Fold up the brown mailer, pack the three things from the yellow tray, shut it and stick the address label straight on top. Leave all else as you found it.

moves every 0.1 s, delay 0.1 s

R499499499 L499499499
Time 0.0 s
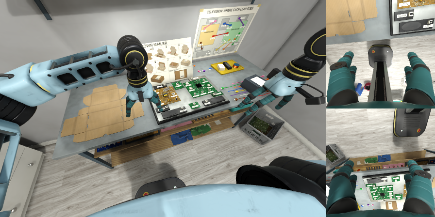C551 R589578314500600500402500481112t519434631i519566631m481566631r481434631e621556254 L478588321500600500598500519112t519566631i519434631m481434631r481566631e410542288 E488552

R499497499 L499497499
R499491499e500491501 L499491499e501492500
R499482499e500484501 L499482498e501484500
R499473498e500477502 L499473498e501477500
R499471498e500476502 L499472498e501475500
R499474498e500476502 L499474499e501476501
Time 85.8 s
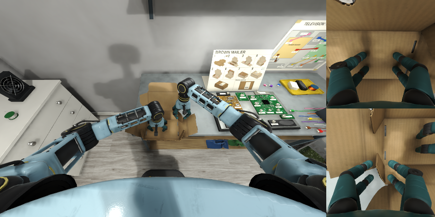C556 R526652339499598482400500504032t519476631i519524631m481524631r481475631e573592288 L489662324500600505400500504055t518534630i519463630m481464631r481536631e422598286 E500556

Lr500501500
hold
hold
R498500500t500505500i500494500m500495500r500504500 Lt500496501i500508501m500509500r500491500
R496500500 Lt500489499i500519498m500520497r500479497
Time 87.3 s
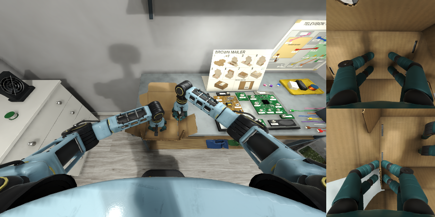C556 R523654338499598482400499504000t519492632i519508631m481509631r481488631e571593289 L489662324499600505400499504038t519529632i519475631m481475631r481526631e422598286 E500556

Rm500501500r500504501
Rr500504500 Lt500508501
Rr500505500 L496506499t500506500i500498501
R498500499t500504498i500495498m500496498r500503498 L493510498501500498500t500503500
R496500499500500499500t500512494i500482491m500483492r500515492 L490513498t500502500i500500501
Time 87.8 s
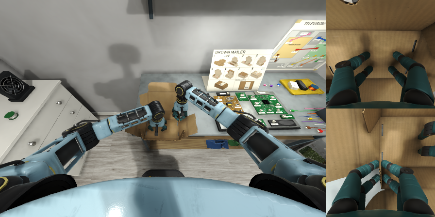C556 R524654338499598482400499504000t519492631i519508631m481510631r481493631e571593289 L489662324500600505400499503048t519534632i519470632m481474631r481526631e422598286 E500556

Rt500520489i500471482m500472483r500526483 L491514498t499500500i500501500
Rt500522487i500467477m500469480r500530479 Lt499500500i500504500
Rm500471481r500530479 Lt500501501i500506500
L495513498501501500500t500500501i500508500
Li500510500
Lt500499502i500512500
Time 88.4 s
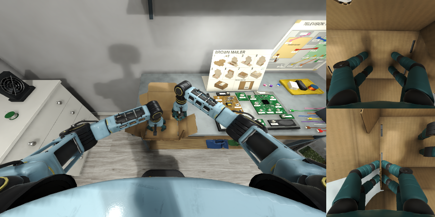C555 R523654338499598482400500504000t519494630i519506631m481506630r481494630e570593289 L487662324501600504400501504048t519529631i519465632m481474631r481526631e420598286 E500556

Lt499499501i500514499
R498499499503500500500 Lt499498501i500516499
R498500495510500500500 Lt499498501i500517498
R498501490520500499500 Lt499497501i500518498
R499503486528500499500 Li500518498
R499504483533500499500 Lt500497501i500514498
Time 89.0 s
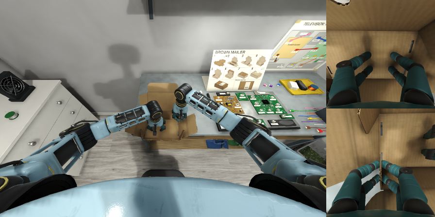C555 R523654337501600500400501504000t519494630i519506631m481506630r481494630e577595284 L487662324500600504400500504034t518527631i519477631m481474631r481526631e421598286 E500556

R498506484532499500500
R498506486528499500500 L498507498i500504499
R498504491518499501500 L497489498i500499500
L494469498i500494501
R499500497504500500500 L491453498i500491501
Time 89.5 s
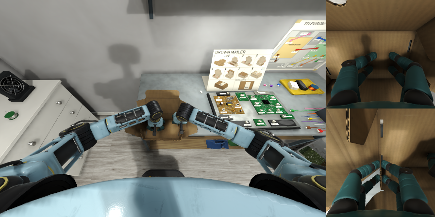C556 R523656332501594533400500504000t519494630i519506631m481507630r481494630e587598274 L486659324500600505400499504026t518525632i519483630m481474631r481526631e419597285 E500556

L486448497t500501499i500491501
L481455496
L476465497499500500500
L470478498498500500500
L466490499496500500500
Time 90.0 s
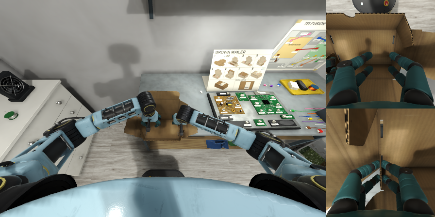C556 R523656332501594534400500504000t519494630i519506631m481507630r481494630e587599273 L479643323501600506400501504035t518526631i519475631m481474631r481526631e410592285 E500556

L464502499495500500500
L467512499495500501500
L474521499
L483529499
L491534499
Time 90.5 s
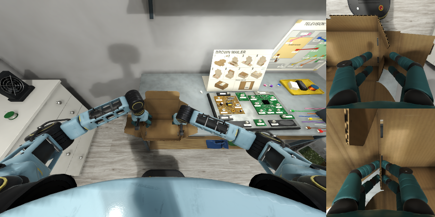C556 R523656332502594534400500504000t519494630i519506631m481507630r481494630e587598273 L467648323500600500400500504036t518526631i519474631m481474631r481526631e403591281 E500556

L497533499
L500524499
L500512499
hold
hold
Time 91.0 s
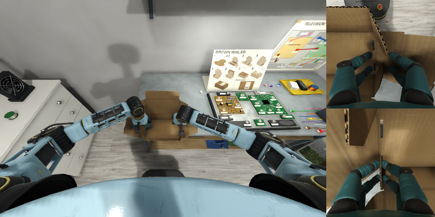C556 R523656332502594534400500504000t519494630i519506631m481507630r481494630e587599273 L466656323500600500400500504036t518526631i519474631m481474631r481526631e403593280 E500556

hold
hold
hold
L500500499
R501499499t500520489i500467476m500472482r500531478
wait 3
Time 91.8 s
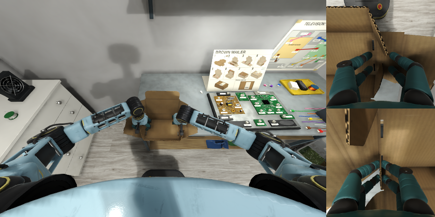C556 R523656332502594534400500504000t519494630i519506631m481507630r481494630e587598273 L466657323500600500400500504036t518526631i519474631m481474631r481526631e403593279 E500556

L502500499t500495500i500504500m500505500r500495500
L504500498
L506500499t500495500i500504500m500505500r500495500
L506500499t500495500i500504500m500505500r500495500
L506501499t500495500i500504500m500505500r500495500
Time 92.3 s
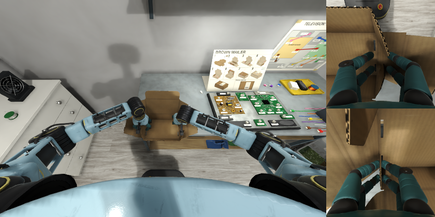C556 R523656332502594534400500504000t519494630i519506631m481507630r481494630e588598273 L467657323500600500400500504025t518520631i519479631m481479631r481520631e405594280 E500556

L506501499t500495500i500504500m500505500r500495500
L505500499t500495500i500504500m500505500r500495500
Lt500495500i500504500m500505500r500495500
Lt500495500i500504500m500505500r500495500
Lt500495500i500504500m500505500r500495500
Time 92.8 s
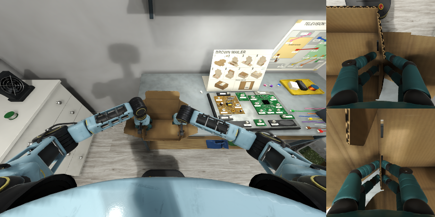C556 R523656332502594534400500504000t519494630i519506631m481507630r481494630e588598273 L469657323500600500400500504012t518513631i519485631m481487631r481514631e406594280 E500556

Lt500494500i500504501m500505500r500494500
Lt500494500i500504501m500505500r500494500
Lt500495500i500505500m500505500r500494500
Li500506500m500505500r500497500
Lt500498499i500502499m500502499r500497499
Lt500490495i500514493m500514493r500485492
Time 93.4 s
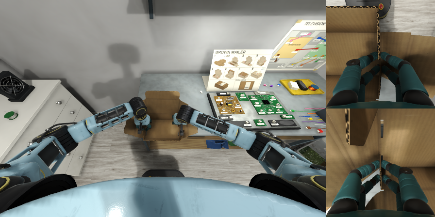C556 R523656332502594534400500504000t519494630i519506631m481507630r481494630e588598273 L469657323500600500400500504000t518506632i519490632m481492632r481508632e406594280 E500556

Lt500482490i500525485m500526484r500473483
Lt500478486i500533478m500533477r500466476
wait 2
Rt500519489i500468477m500473483r500529479 Lr500468477
Rt500509496i500483491m500486493r500515492
Rt500499500i500501500m500501500r500499500
Rt500498500i500502500m500502500r500498500
Rt500496500i500504500m500504500r500496500
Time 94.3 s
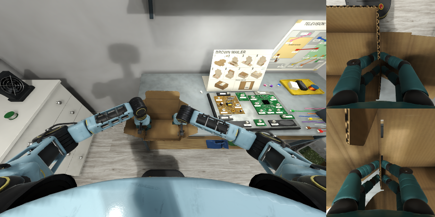C556 R523656332502594534400500504000t519492631i519508631m481508631r481492631e588598273 L469657323500600500400500504000t518504630i519491631m481494631r481506631e406594280 E500556

Rt500489500i500513500m500511500r500488500
Rt500483500i500517500m500516500r500485500
Rt500488500i500513500m500512500
Ri500506500r500493500
Rm500502500
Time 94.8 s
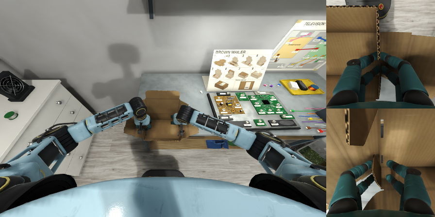C556 R523656332502594534400500504031t519476631i519523631m481523631r481478631e588598273 L469657323500600500400500504000t518504630i519491631m481494631r481506631e406594280 E500556

hold
Rt500499501
hold
hold
hold
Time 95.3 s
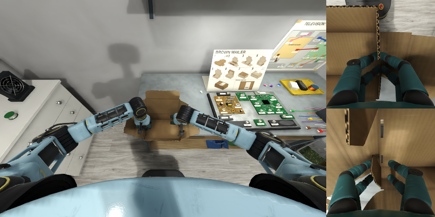C556 R523656332502594534400500504032t519475631i519524631m481524631r481476631e588598273 L469657323500600500400500504000t518504630i519491631m481494631r481506631e406594280 E500556

R500491495
R501478491
R503466487t500501500
R507460485
R516459485494499504500
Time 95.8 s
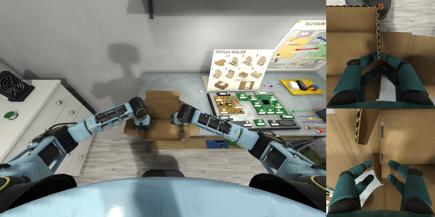C556 R523649329501594535400500504032t519475632i519524631m481524631r481476631e590597273 L469657323500600500400500504000t518504630i519491631m481494631r481506631e406594280 E500556

R527461487484498511500
R539466489476497518500
R549471492472496522500
R555479494476496527500 Lt500480488m500532477
R557487496485496533500
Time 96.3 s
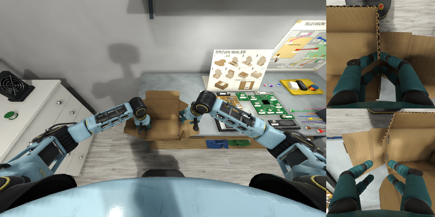C556 R536636324482598510402482503032t519476632i519524631m481524631r481476631e605587266 L469657323500600500400500504000t518504630i519491631m481494631r481506631e406594280 E500556

R557499499493498537500
R556511503499500539500
R554523507504504536500
R551534510509508532500
R543541510512512527500
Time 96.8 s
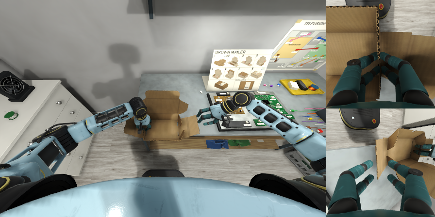C556 R557638324437578502422437503032t519476632i519524631m481524631r481476631e615580250 L469657323500600500400500504000t518504630i519491631m481494631r481506631e405594281 E500556

R532545509514514524500 L499500499
R515542506512513518500
R498535504508509511500
R482524502
R471512501503504501500
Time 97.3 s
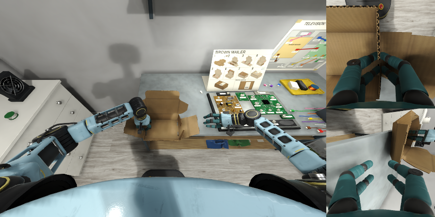C556 R565654327420555523444417502032t519476632i519524631m481524631r481476631e609591245 L469657323500600500400500504000t518504630i519491631m481494631r481506631e405594281 E500556

R466502501503505500500
R464495500504505500500
R465491500504505501500e501500495
R466488500504505502500e501500496
R467486500503505503500
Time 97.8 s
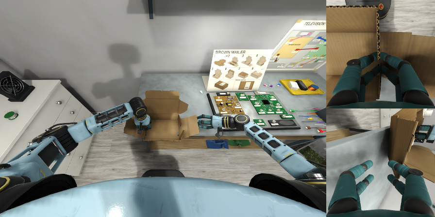C556 R552654329421553530444417502032t519476632i519524631m481524631r481476631e609592243 L469657323500600500400500504000t518504630i519491631m481494631r481506631e405594281 E500556

R466485500503505504500
R464484500503506506500
R461484500504506509500
R467487500503505509500
R479492499i500501500
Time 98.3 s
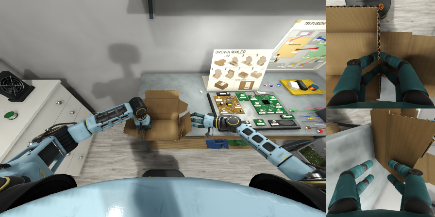C556 R538648329420546539451413502031t519476632i519523631m481524631r481476631e607595241 L469657323500600500400500504000t518504630i519491631m481494631r481506631e405594280 E500556

R490495499
R496498499
Ri500502500
hold
hold
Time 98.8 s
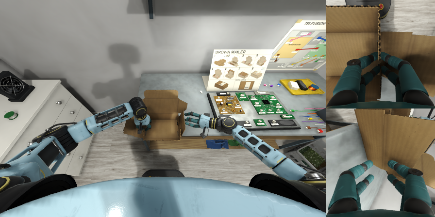C556 R534647329419542541455411502031t519476632i519523631m481524631r481476631e606596241 L469657323500600500400500504000t518504630i519491631m481494631r481506631e405594280 E500556

Ri500502500
Ri500503500 Lt500481489i500532478m500532476
R499499499
hold
Ri500502501
hold
Ri500501501
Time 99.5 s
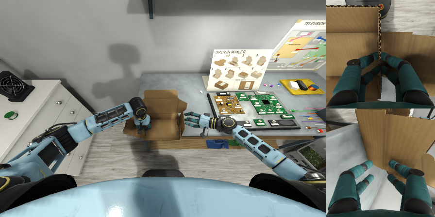C556 R534647329419542541455411502033t519476632i519525631m481524631r481476631e606596241 L469657323500600500400500504000t518504630i519491631m481494631r481506631e405594280 E500556

hold
L500501499t500483491i500529482m500529481r500471481
L500505500t500487494i500523487m500523486r500476486
L500510500t500490495i500519490m500519489r500481489
L500515501t500492497i500515493m500516492r500484492
R499500500 L499519501t501494497i500513494m500514493r500486493
Ri500501500 L499522501t501495498i500511495m500511494r500488494
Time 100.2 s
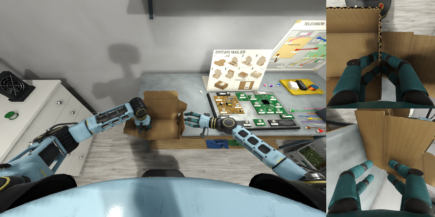C555 R534647330419542541455411502032t519476632i519524631m481524631r481476631e606596242 L469659324500600500400500504000t518505631i519491631m481494630r481507631e406595281 E500556

L499521501t501495498i500509496m500510495r500489495
L499516500i500508497m500509496r500490496
L498512499501500500500t500494498i500508497m500508497
L498507499504500499500t500495498i500508497m500507497r500491497
R497500501 L499502498507500499500i500507497r500492497
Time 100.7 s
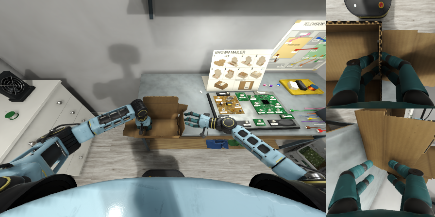C555 R534647330419542541455411502032t519476632i519524631m481524631r481476631e605596242 L469662325500600501400500504000t518505631i519491631m481493630r481507631e407596281 E500556

R491500502500500501500
R484499502 Lm500507498
R479499502500500496500 L499502499r500492497
R478499502500500490500
R481498502501502484500 L499503499501500500500
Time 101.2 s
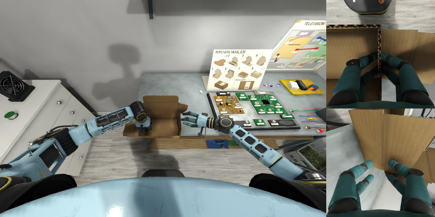C556 R529647331420543541453412502032t519476632i519524631m481524631r481476631e605597244 L469662324501600506400501504000t518505631i519490631m481493631r481507631e405596279 E500556

R483498500503503481500
R486498499504504479500
R488498499505505479500i500504502 L499503499
R491498499505506478500
R493498500506507478500
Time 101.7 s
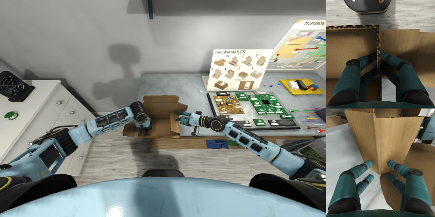C556 R524647331435561545432427501031t519476632i519524631m481524631r481476631e606594249 L469662324501600507400500504000t518505631i519490631m481493631r481508631e405596279 E500556

R495500501508507477500
R495501501509508477500
R495502500511508477500
R495502499512508477500i500499500
R495503498512507477500i500498500
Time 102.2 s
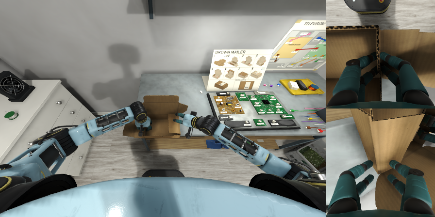C556 R522647331460572557413450502035t519476632i519527632m481524631r481476631e598603247 L469662324501600507400501504000t518504630i519490631m481493631r481507631e405596279 E500556

R495504498512507478500
R495506498511506481500i500496499
R496508498511505483500
R497510498511504485500i500496499 Lt500497499i500507498m500508497
R498512497510503486500
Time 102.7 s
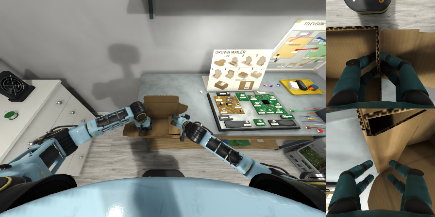C556 R521649331484569570403475503033t519476632i519525631m481524631r481476631e589609244 L469662324501600507400501504000t518504630i519490631m481493631r481507631e406596279 E500556

R498514497508502490500i500497500
R499515498506502493500
R500512498503501496500
hold
R501504499
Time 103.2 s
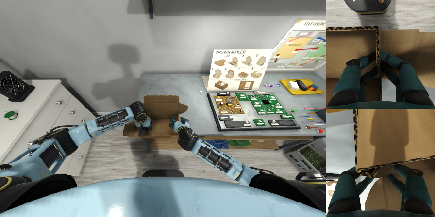C556 R521653330493564577401485504032t519476632i519524631m481524631r481476631e585612242 L469662324501600507400501504000t518504630i519490631m481493631r481508631e406596279 E500556

hold
hold
R501501500500500499500t500502499
R502503500500500496500t500506499i500499500m500496500r500504500
R504504499500500492500
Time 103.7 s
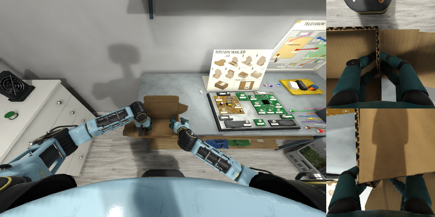C556 R521654330494564577401486504031t519477631i519524631m481524631r481476631e585612242 L469662324501600507400501504000t518504630i519490631m481493631r481508631e406596279 E500556

R505506499500500489500t500504500m500496500r500504500
R505506499500500488500t500504500i500499499m500496500r500504500
R504505500500500491500t500504500i500499499m500496500r500504500
Rt500504500m500496500r500504500
Rt500504500i500500501m500501500r500504500
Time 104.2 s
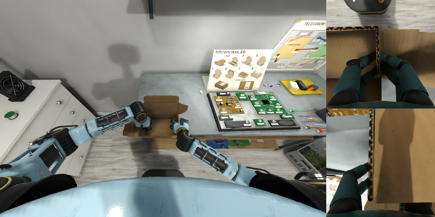C556 R523656330502564577400499504025t519485631i519526631m481518631r481482631e583612243 L469662324501600507400501504000t518504630i519490631m481493631r481508631e406596279 E500556

Rt500504500i500500501r500504500
Rt500504500m500501500r500504500
Rt500504500i500499499r500504500
Rt500504500r500504500
Rt500499500r500504500
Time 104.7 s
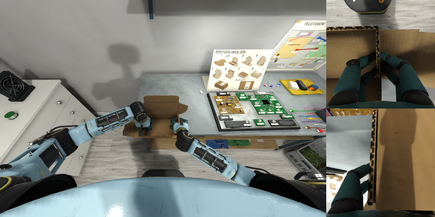C556 R523656330503564577400500504021t519490631i519528631m481520631r481488631e583612243 L469662324501600507400501504000t518504630i519490631m481493631r481508631e406596279 E500556

Ri500499500r500504500
Rr500504500
Rt500501500r500501500
Rt500512495i500481495m500482494r500516492
Rt500522488i500464484m500466482r500531479
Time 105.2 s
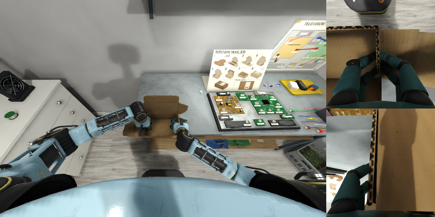C556 R523656330503564577400500504022t519490631i519528631m481519631r481491631e583612243 L469662324501600507400501504000t518504630i519490631m481493631r481508631e405596279 E500556

Rt500527482i500456475m500458472r500539468
Rt500523484i500472484m500461472r500535471
hold
R498499499i500473485
R498498499
hold
R498497499
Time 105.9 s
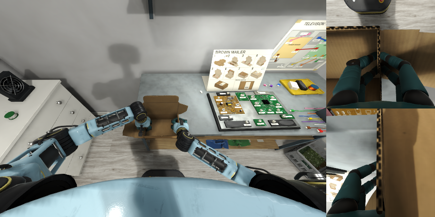C556 R523656330503564577400501503003t518496628i519514628m481515630r481496629e583612243 L469662324501600507400501504000t518505631i519490631m481493631r481508631e405596279 E500556

hold
hold
hold
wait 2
R499501499t500520487i500476488m500464475r500531475
R499502499t500515492i500484494m500470483r500525483
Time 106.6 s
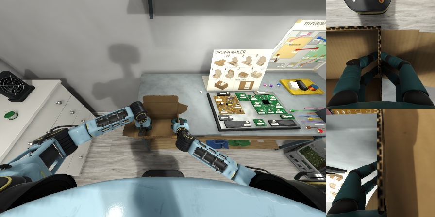C556 R523656330503564577400501503003t518496628i519514628m481515630r481496629e583612243 L469662324501600507400501504000t518505631i519490631m481493631r481508631e405596279 E500556

R499505499t500512494i500490497m500475487r500520487
R498507499t500510495i500493498m500478489r500517490
R498509499t500508496i500496499m500481491r500515492
R498512499t500507497i500498500m500483492r500513493e498500502
R498514499t500506497i500499500m500484493r500512494
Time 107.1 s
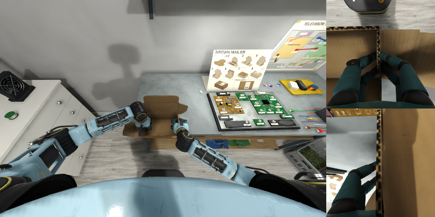C555 R523657331503563577400500503005t518495629i519516629m481515630r481495629e583613244 L469662325501600507400500504000t518505631i519490631m481493631r481508631e405596280 E500556

R498516499i500494498m500487495
R498514499r500511494
R499512499t501506498i500495498m500488496r500510495
Rt501505498i500496498
Rm500489496
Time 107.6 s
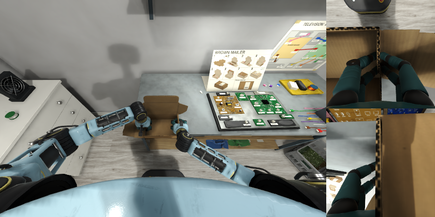C555 R523659331502565576400500503005t518494629i519515628m481515630r481495629e583612245 L469662325501600507400500504000t518505631i519490631m481493631r481508631e406596280 E500556

Rr500510495
Ri500497499
R499509500
hold
R499507500t500512494i500486494m500478490r500520488 Lt501497499i500508497m500508496r500492497
R499503500t500521487i500472484m500466479r500532476
R499500500t500524484i500469480m500462474r500535471
R499496500
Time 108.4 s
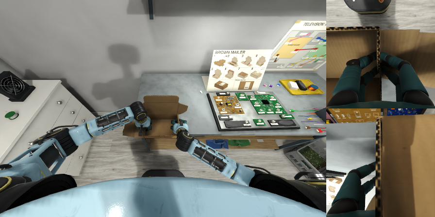C555 R523659330502566575400500503003t518495629i519514628m481514629r481495629e583612245 L469662325501600507400500504000t518505631i519490631m481493631r481508631e405596280 E500556

R499494500
hold
hold
hold
hold
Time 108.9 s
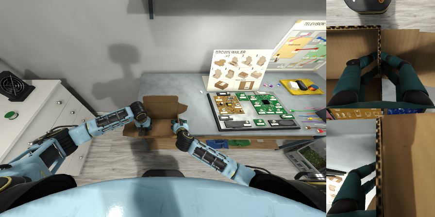C556 R523658330503565576400500503003t518495628i519514628m481514629r481496629e583612244 L469662324501600507400501504000t519505631i519490631m481493631r481508631e405596279 E500556

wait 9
Rt501519489i500476487m500468481r500528479
R500500500t501515492i500482491m500474486r500523485
Rt500512494i500487494m500478489r500519488
R500502500t500510495i500490495m500481491r500517490
R500505500t500509496i500492497m500483493r500514492
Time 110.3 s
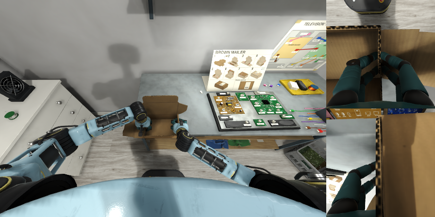C556 R523658330503565576400500503004t518494629i519514628m481515630r481496629e583612244 L469662324501600507400501504000t519505631i519490631m481493631r481508631e405596279 E500556

R500508500t500507496i500493497m500485493r500513493
R500511499t500507497i500494498m500486494r500512494
R500512499t500506497m500487495r500511494
R500512499i500495498r500510495
Ri500496499m500488496
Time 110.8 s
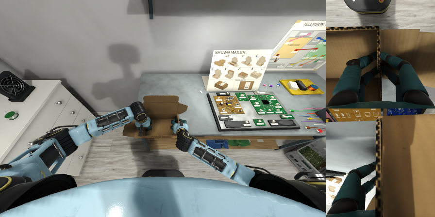C555 R523659331502565576400500503005t518494629i519515628m481515630r481495629e583612245 L469662325501600507400500504000t519505631i519490631m481493631r481508631e406596280 E500556

hold
Rt501505498i500497499
hold
Rm500489496
hold
Rr500509496
R499508500503501497500t500507497i500495498m500487495r500511494
R498504500503501495500i500494498m500486495r500512494
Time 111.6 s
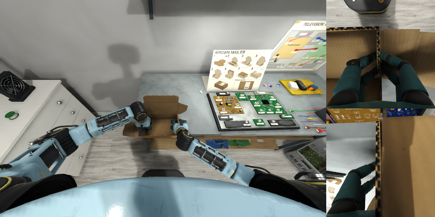C555 R523659331502566575400500503005t518494629i519515628m481515630r481495629e582612245 L469662325501600507400500504000t519505631i519490631m481493631r481508631e406596280 E500556

R496502500503501492500
R495502500503501491500
R494503500503501491500
R495506500
R496509500i500492497m500486494r500513493
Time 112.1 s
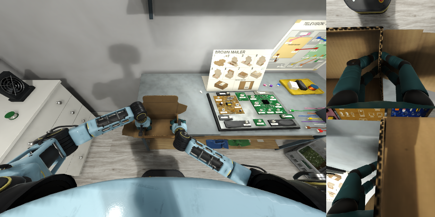C555 R522659331507566575400508502005t518496629i519517629m481515630r481494629e580613246 L469662325501600507400500504000t519506631i519491631m481493631r481508631e405596279 E500556

R498511499
R498512499i500492497
hold
Rm500487495
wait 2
R498511499504503497500t500503499i500496499m500493498r500507497
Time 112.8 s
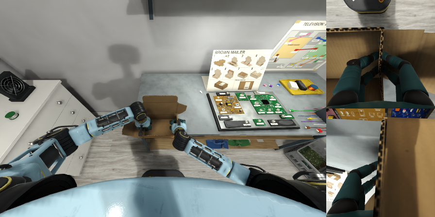C555 R521659331506566575400508501005t518495629i519516628m481514629r481494629e579613247 L469662325501600507400500504000t519506631i519491631m481493631r481508631e405596280 E500556

R498511499506502496500t500501500i500501500m500501500r500500501
R498510499507502496500t500498500i500502500m500502500r500498500
R498510499508502496500t500496500i500504500m500504500r500496500
Rt500484501i500512502m500511501r500486500
Rt500480501i500520502m500512501r500480500
